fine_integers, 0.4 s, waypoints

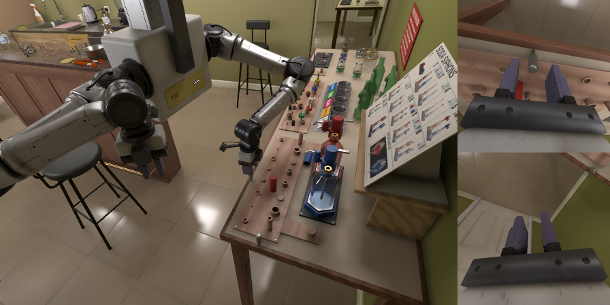R 300 -360 365, 0 0 -100, 72 70 0, 23. L 334 7 70, -1 0 -100, -17 99 0, 43. Base. Camera 712 -587 751, -48 60 -65, 83 55 -10
30012,-36045,36533,12244,28920,-7,2343,33389,652,7010,2669,-31220,-11,4277,0,0,0

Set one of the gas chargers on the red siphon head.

30012,-36057,36523,12242,28919,-10,2343,33610,584,4499,2665,-31231,-6,4277,0,6,2
